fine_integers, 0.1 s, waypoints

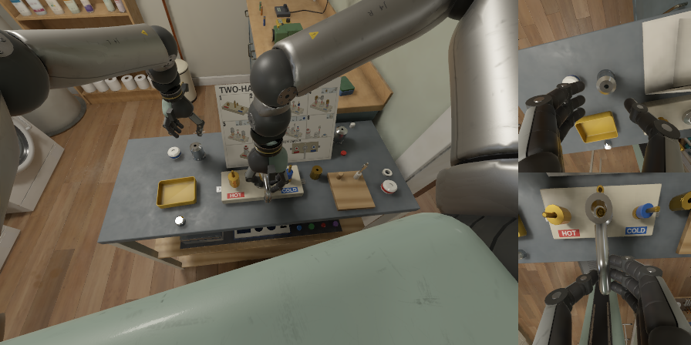R 378 -114 184, -3 0 -100, -13 -99 1, 13, tips 0 -16 145, 23 14 147, 0 14 146, -23 14 146. L 672 82 142, 1 0 -100, -44 -90 0, 58, tips 0 39 145, 23 -37 146, 0 -37 147, -23 -37 146. Base. Head -16 58. Camera 123 -19 672, 51 -15 -85, -27 -96 0
37759,-11424,18403,31311,-2061,-522,1308,0,-1642,14451,2303,1434,14691,0,1436,14616,-2303,1403,14636,67220,8234,14182,30590,-7101,179,5823,0,3890,14519,2303,-3716,14648,0,-3703,14657,-2303,-3716,14648,0,0,0,-2784,10124

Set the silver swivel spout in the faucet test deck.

37759,-11424,18203,31193,-2041,-574,15,0,887,13181,2303,-57,14086,0,145,14121,-2303,23,14067,67183,8155,14187,30614,-7030,166,5818,0,3930,14521,2303,-3741,14619,0,-3659,14673,-2303,-3741,14619,-46,-6,1,-2763,10115
